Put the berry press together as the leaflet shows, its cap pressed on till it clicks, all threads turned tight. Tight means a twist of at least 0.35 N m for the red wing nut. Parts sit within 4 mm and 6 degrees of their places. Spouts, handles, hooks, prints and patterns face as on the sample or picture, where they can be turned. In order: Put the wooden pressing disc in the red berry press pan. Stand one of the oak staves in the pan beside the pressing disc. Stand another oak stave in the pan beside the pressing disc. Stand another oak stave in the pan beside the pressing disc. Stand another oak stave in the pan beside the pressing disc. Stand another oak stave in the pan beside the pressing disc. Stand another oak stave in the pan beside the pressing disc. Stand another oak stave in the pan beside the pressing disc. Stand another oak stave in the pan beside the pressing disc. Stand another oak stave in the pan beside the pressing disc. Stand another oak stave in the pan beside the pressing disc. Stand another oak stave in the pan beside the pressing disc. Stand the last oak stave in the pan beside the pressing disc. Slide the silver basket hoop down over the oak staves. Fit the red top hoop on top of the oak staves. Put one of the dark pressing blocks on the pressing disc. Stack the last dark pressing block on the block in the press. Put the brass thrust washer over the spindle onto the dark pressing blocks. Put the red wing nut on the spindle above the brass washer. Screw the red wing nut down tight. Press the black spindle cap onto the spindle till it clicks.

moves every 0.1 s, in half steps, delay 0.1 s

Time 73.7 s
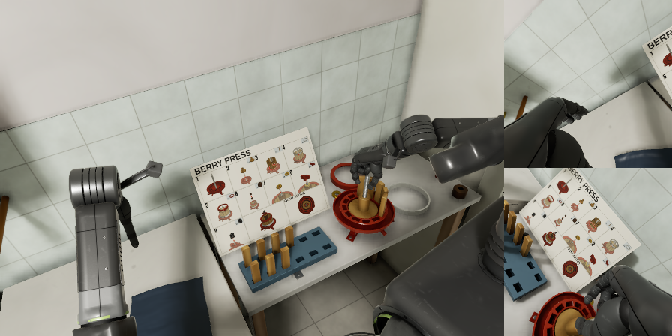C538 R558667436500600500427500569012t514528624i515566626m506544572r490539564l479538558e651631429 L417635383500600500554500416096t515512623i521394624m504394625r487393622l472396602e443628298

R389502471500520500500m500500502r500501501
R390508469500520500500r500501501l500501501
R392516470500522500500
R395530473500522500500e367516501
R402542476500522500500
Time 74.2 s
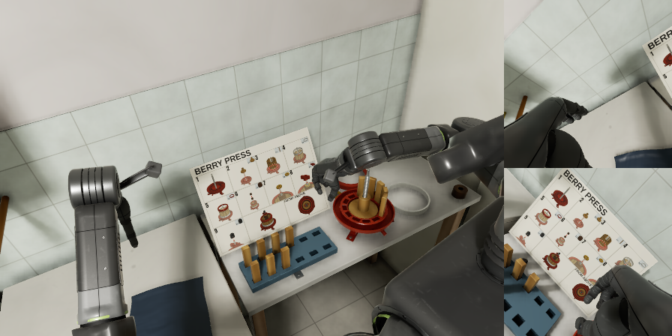C538 R530670429500600500441501581012t514528624i515566626m506544574r490540566l478539560e615636435 L417635383500600500554500416096t515512623i521394624m504394625r487393622l472396602e443628298

R416562479502522501500
R430576480501520503500
R446584484499516502500
R461578490500512500500t501503500i501495500
R481560495500508500500t501505500i501493500e477526483
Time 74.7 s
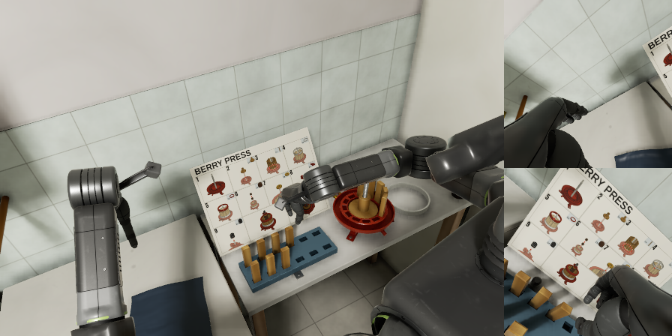C538 R511687424501600499456501590011t514528624i515566626m506544574r490540566l478539560e596646429 L417635383500600500554500416096t515512623i521394624m504394625r487393622l472396602e443628298

R494540498i501493500e493514491
R503518499t500505500i501493500
R504506500t500504500i501493500
Rt500501500i500497499
Rt500505498i501493497m500500499r500500499l501500499
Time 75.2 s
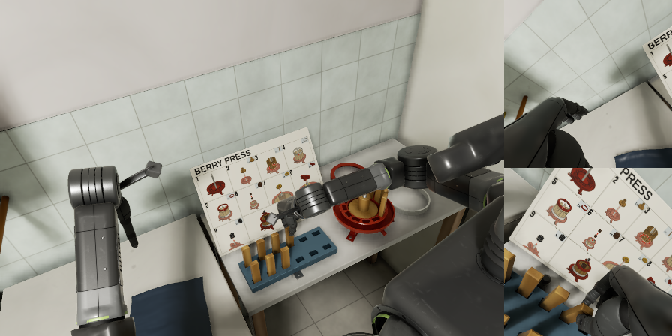C538 R509695424501600499458501591002t515533625i516557627m506544574r490540566l478539560e595648428 L417635383500600500554500416096t515512623i521394624m504394625r487393622l472396602e443628297

Rt501511496i502488495m500500497r500500497l501500497
Rt501516494i502486494
Rm500500497r500500497l501500497
Ri503486495m500500497r500500497l501500497
Rt502514496m500500497
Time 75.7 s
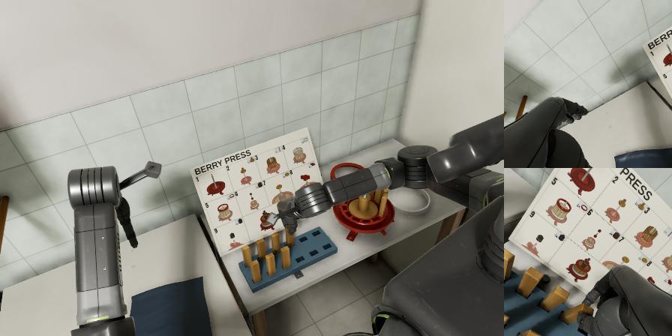C538 R509695424501600499458501591000t515535624i516556625m506544571r490540563l479539556e595648428 L417635383500600500554500416096t515512623i521394624m504394625r487393622l472396602e443628297

Rm500500497r500500497l500500498
Rt502513496i501485494m500500497r500500497l500500498
hold
Rm500500497r500501498l500501498
R504498500
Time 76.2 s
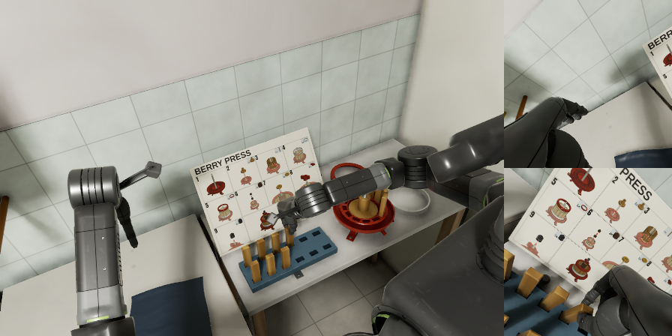C538 R509695424501600499458501591000t515535624i516556626m507544566r491540559l479539553e595648428 L417635383500600500554500416096t515512623i521394624m504394625r487393622l472396602e443628297

hold
Rt503514496m500501498r499501499l500501499
hold
hold
R503486499t502514495r500501499l500501499
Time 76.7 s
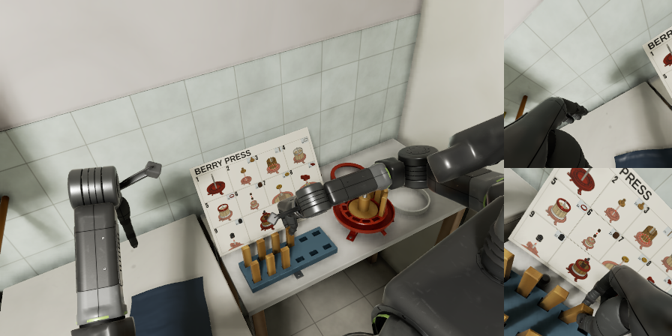C538 R509695424501600499458501591001t516534624i516556626m507545563r490542557l478541551e595648428 L417635383500600500554500416096t515512623i521394624m504394625r487393622l472396602e443628297

R503474499
R503460499
R506456502
R521448512
R540448526
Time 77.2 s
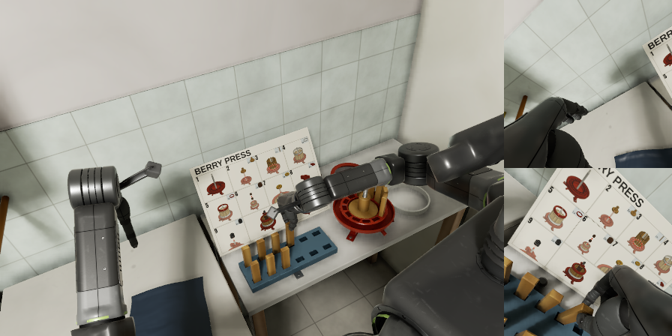C538 R510687424500600499458501591001t516534624i516556626m507545563r490542556l478542550e596644429 L417635383500600500554500416096t515512623i521394624m504394625r487393622l472396602e443628297

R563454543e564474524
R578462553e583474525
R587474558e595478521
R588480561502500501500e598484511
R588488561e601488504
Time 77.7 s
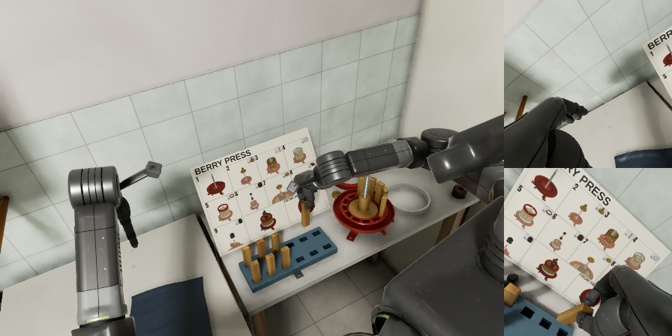C538 R526678436500600500458501591001t516534624i516556626m507545563r490542556l478542550e616639434 L417635383500600500554500416096t515512623i521394624m504394625r487393622l472396602e443628298

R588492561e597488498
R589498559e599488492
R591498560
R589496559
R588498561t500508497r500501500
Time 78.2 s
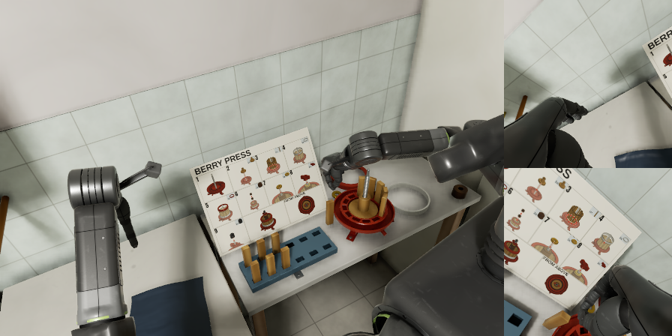C538 R548677452500600500458500591000t516540623i517550624m507545563r490542556l478542550e641636432 L417635383500600500554500416096t515512623i521394624m504394625r487393622l472396602e443628297

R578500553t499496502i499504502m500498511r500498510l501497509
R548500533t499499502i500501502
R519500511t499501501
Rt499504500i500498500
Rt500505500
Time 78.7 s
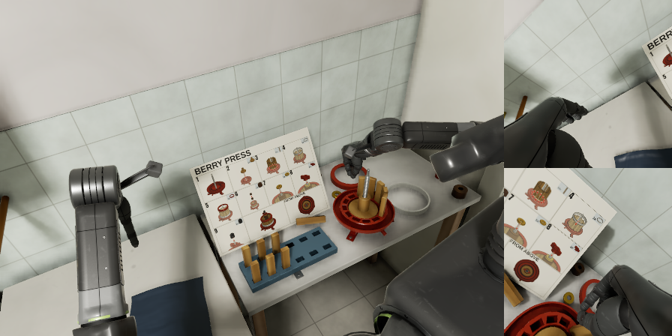C538 R561677461500600500458500591000t515539624i517552626m507543574r490540566l479539559e651634429 L417635383500600500554500416096t515512623i521394624m504394625r487393622l472396602e443628298

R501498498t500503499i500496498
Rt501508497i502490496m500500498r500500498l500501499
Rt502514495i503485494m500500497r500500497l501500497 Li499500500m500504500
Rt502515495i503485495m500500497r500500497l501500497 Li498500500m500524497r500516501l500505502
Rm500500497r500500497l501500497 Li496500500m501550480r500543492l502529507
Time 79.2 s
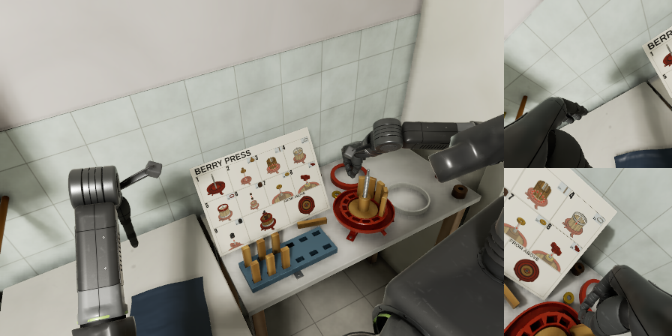C538 R561677461500600500458500591000t515541624i519550625m507543571r490540564l479539557e651634429 L417635383500600500554500416096t515512623i521394624m504397625r487394622l472396602e443628297

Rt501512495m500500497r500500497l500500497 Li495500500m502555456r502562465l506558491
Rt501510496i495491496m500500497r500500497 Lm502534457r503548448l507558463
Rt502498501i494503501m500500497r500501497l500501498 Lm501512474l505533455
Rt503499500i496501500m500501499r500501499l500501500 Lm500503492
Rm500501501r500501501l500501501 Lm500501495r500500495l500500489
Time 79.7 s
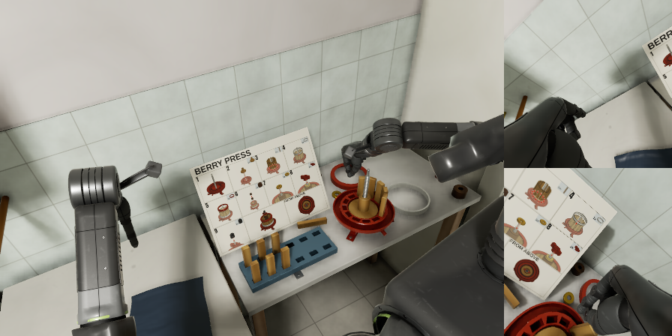C538 R561677461500600500458500591000t509545622i519547624m507543567r490541559l479540554e651634429 L417635383500600500554500416071t515512623i515396624m506456579r490461572l479462568e443628297

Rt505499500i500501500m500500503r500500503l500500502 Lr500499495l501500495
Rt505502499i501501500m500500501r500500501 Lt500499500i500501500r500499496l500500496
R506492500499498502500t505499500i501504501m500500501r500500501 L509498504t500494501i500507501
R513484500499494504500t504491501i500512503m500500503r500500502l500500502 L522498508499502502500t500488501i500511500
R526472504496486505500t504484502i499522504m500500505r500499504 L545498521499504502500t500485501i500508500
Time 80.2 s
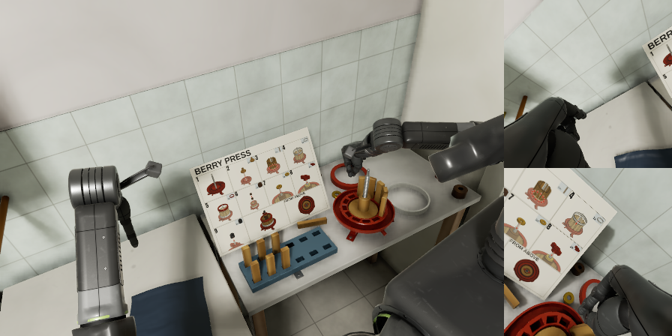C538 R561677461500600500457500590000t509543622i520545624m507544569r490541562l479540556e652634428 L418635384500600500554500416063t515508624i515404627m506456575r490460566l478461560e443628298

R540462507493476506500t503483502i498521503 L566496533499506504500t500487500i500505498
R558458511491470507500t502490501i498516501l500500502 L587496548498506506500t500487500i500507499
R570458513488466508500i499506498r500500501 L597496554498506506500t500487500i500511500
R575462515488464510500i498502498 L603498556498508506500t500487500i500513500
R577468516489464511500t501500500l500499501 L602498553498508506500t500489500i500512500
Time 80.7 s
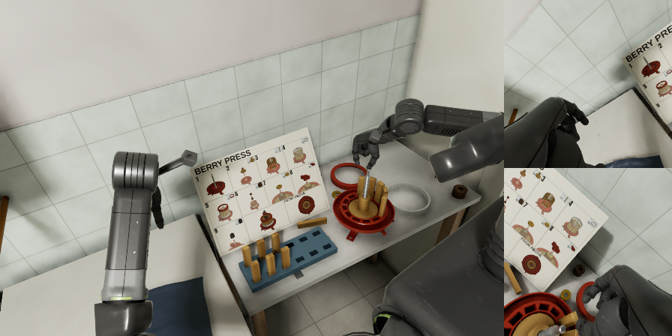C538 R574668463495600492437503578013t513527624i517566626m507544574r490540566l478540559e667628420 L437635394496600498550500413035t515487624i515418625m506456575r490460566l478461560e445629309

R578476514489464511500l501499501 L600498552498508506500t500491500i500512500
R581480513488464510500t501501500 L600498552498508506500t500492500i500511500e520488572
R582484514488464510500 L599498554498508506500t500493500i500505500
R582488514489464511500i499500500 L599496554498508506500t500497500i500504500
R579492512489464511500 L600500552498508506500i500501500
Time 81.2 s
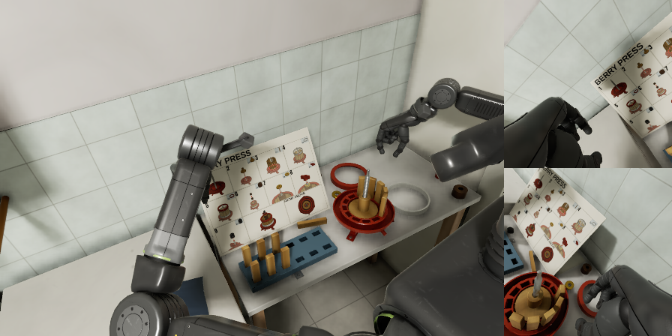C538 R594663467490597480416503555013t514527624i516566625m507544574r490540566l479539560e677624412 L462635408491600497544501410014t515474624i516433626m506456575r490460566l478461560e450627328

R573494510490466509500t500501501 L600502552500508506500t501493498i501510498m500500498r500500499l501499499
R557494508493474506500 L596510551500508506500t500498500i500501500m500500499r499500500l501500500
R537496503496484505500 L596516551498508506500t500493498i500507498m500500499r500500499l500500499
R517496500497492501500t501500500 L594524550498508506500t499502501i499496501m500500501r500500501l500500501
R505498498498496499500 L594532550498510506500e553498563
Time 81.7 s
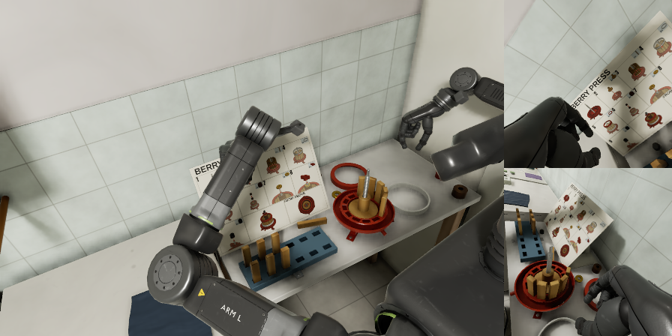C538 R609662469488595471406499535012t514528625i515566625m507544574r490540566l479539560e677625412 L487638422485599496538502407006t515468623i516439624m506456573r490460565l479461559e462626346

L591542547498510506500e554500556
L588550546498510506500e550492549
L583560542500508506500e550498544
L577568540500508506500
L570578535500510506500
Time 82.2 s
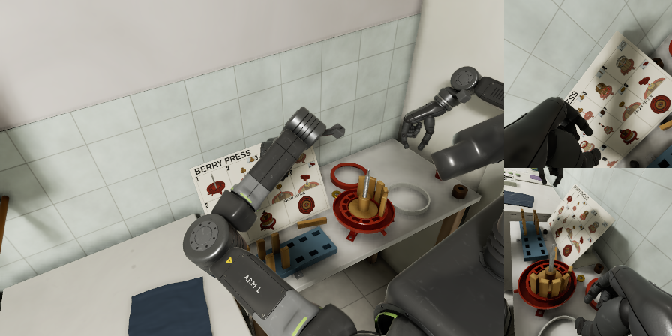C538 R609662469489595470406500534012t515528624i515566625m507544574r490540566l479539560e677625412 L509651435479598495530502405011t515471624i515435626m506456574r490460566l479461560e475627359

L565582533498510506500
L558590528498510506500
L552594526500508506500e547532522
L545598521500508506500e542518520
L542600520500508506500e544520519
